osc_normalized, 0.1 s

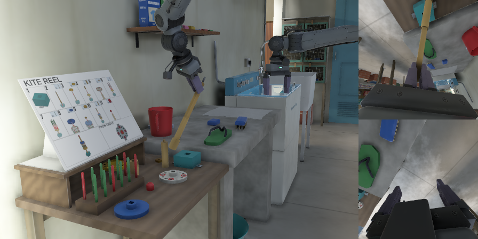R 389 51 950, 0 0 -100, 0 -100 0, 94. L 246 485 1005, 29 -50 -82, 95 25 19, 13. Base. Camera -897 925 1147, 93 -30 -21, -31 -95 -3

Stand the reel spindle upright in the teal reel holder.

[0.000, 0.000, 0.000, 0.000, 0.000, 0.000, -1.00, 0.028, 0.027, 0.012, -0.078, -0.019, 0.081, 1.00, 0.000, 0.000, 0.000]
